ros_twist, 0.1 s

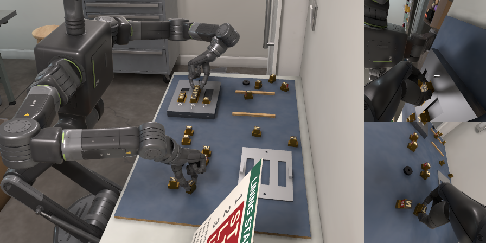R 478 -393 916, 23 -11 -97, 43 90 -1, 8, tips 15 29 124, 16 59 125, 6 44 66, -10 40 58, -21 40 53. L 415 139 929, -1 -54 -84, 100 0 -1, 7, tips 15 -32 124, 15 -62 125, 7 -45 62, -10 -42 56, -22 -42 51. Base. Camera 639 -1216 1670, -18 82 -55, 98 18 -5

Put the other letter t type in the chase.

right_twist: {linear: {x: 0.000, y: 0.000, z: 0.000}, angular: {x: 0.00, y: 0.00, z: 0.00}}
right_gripper: {position: 0.000}
right_thumb: {thumb_x: 0.000, thumb_y: 0.000, thumb_z: 0.000}
right_index: {index_x: 0.000, index_y: 0.000, index_z: 0.000}
right_middle: {middle_x: 0.000, middle_y: 0.000, middle_z: 0.000}
right_ring: {ring_x: 0.000, ring_y: 0.000, ring_z: 0.000}
right_little: {little_x: 0.000, little_y: 0.000, little_z: 0.000}
left_twist: {linear: {x: 0.000, y: 0.000, z: 0.000}, angular: {x: 0.00, y: 0.00, z: 0.00}}
left_gripper: {position: 0.000}
left_thumb: {thumb_x: 0.000, thumb_y: 0.000, thumb_z: 0.000}
left_index: {index_x: 0.000, index_y: 0.000, index_z: 0.000}
left_middle: {middle_x: 0.000, middle_y: 0.000, middle_z: 0.000}
left_ring: {ring_x: 0.000, ring_y: 0.000, ring_z: 0.000}
left_little: {little_x: 0.000, little_y: 0.000, little_z: 0.000}
cmd_vel: {linear: {x: 0.000, y: 0.000}, angular: {z: 0.00}}
